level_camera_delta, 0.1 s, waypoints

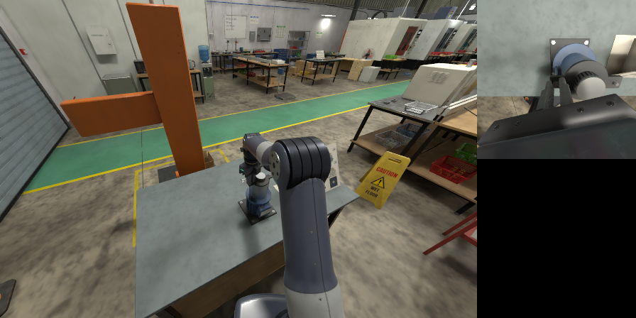R 59 562 549, 1 100 0, 73 -1 69, 14. Base. Camera 1580, 0 61 79, 100 0 0

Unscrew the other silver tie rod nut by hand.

R500501500500468500486
